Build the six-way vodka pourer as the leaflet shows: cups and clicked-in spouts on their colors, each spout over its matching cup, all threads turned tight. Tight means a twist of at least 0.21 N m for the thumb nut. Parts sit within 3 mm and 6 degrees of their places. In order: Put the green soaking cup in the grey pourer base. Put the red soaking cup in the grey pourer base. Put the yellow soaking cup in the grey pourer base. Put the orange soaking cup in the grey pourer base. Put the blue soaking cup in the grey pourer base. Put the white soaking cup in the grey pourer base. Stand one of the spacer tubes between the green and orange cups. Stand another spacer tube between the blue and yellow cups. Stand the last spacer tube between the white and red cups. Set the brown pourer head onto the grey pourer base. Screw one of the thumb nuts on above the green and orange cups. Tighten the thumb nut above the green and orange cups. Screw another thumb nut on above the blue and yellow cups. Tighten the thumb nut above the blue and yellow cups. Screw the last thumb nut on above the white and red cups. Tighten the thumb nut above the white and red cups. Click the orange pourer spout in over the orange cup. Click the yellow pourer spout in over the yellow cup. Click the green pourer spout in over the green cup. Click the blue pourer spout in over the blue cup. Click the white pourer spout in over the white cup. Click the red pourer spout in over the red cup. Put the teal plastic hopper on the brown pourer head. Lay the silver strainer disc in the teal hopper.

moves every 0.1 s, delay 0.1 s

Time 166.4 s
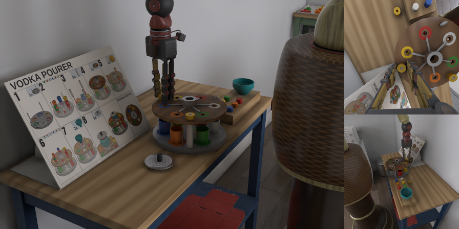C524 R490623569501600500576499435034e538463551

R501498500500439501486
R502498500500439501500
R501498499500443500500
R501498500500463500500
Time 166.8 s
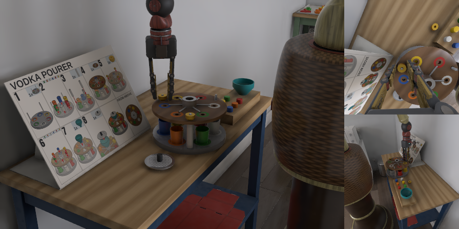C524 R490623569500600500599500516033e539462551

hold
hold
hold
R501499500500500500500
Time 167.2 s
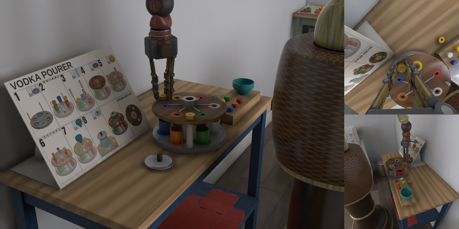C524 R490623569501600501593499538025e539462550

hold
R501499500500500500492
Re493499504
hold
hold
